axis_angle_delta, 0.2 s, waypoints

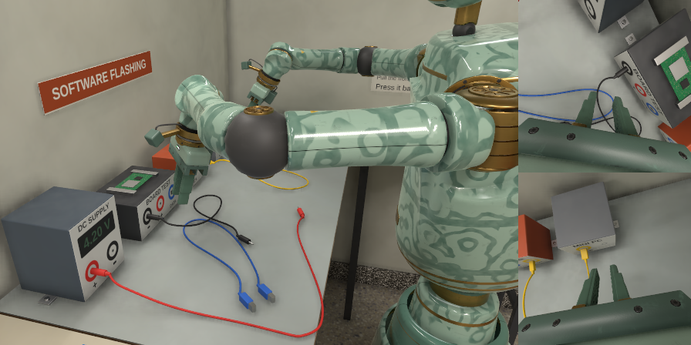R 611 -359 127, 48 0 -88, 0 -100 -1, 20. L 607 145 106, 24 8 -97, 66 -74 11, 28. Base. Camera 244 851 511, 24 -88 -42, -97 -26 0

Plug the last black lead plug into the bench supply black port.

right position: 0.0 0.1 0.0; rotation: -0.98 0.09 -0.20 0.1
left position: -0.9 -0.3 -0.1; rotation: -0.11 0.24 0.97 9.8
base: 0.0 0.0 0.0
